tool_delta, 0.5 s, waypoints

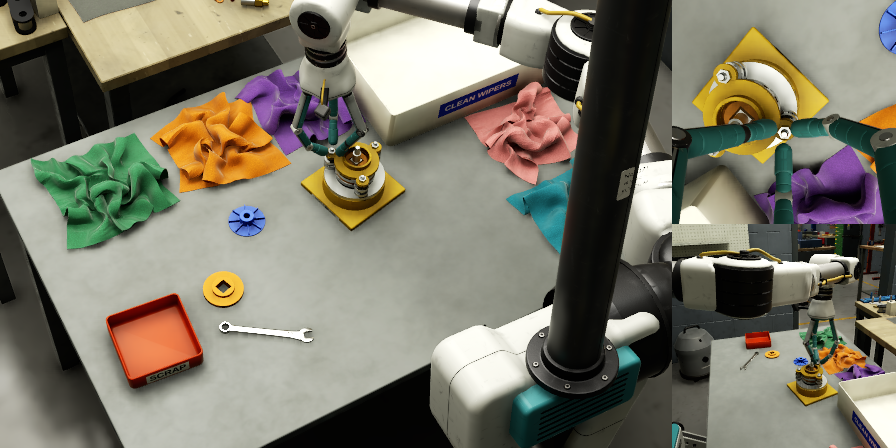R 72 1375 1105, 10 100 -3, -82 9 56, 14, tips 0 -14 199, 11 7 199, -12 6 199. Base. Camera 1468, 5 82 57, 100 -6 0

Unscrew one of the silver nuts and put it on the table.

R500499497500500513501t500499500i501500500m500501500 B500500500
